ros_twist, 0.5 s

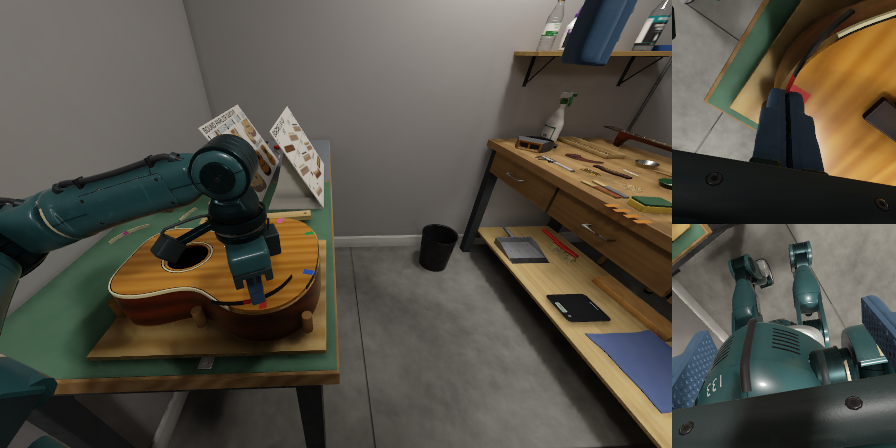R 272 -94 467, 0 0 -100, 0 -100 0, 110. L 339 231 143, -1 0 -100, 73 68 -1, 1. Base. Camera 114 27 460, 79 26 -56, 31 -95 0

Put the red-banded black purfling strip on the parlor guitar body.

right_twist: {linear: {x: 0.000, y: 0.000, z: 0.000}, angular: {x: 0.00, y: 0.00, z: 0.00}}
right_gripper: {position: 0.110}
left_twist: {linear: {x: 0.001, y: -0.026, z: -0.024}, angular: {x: -0.01, y: -0.01, z: -0.19}}
left_gripper: {position: 0.000}
cmd_vel: {linear: {x: 0.000, y: 0.000}, angular: {z: 0.000}}
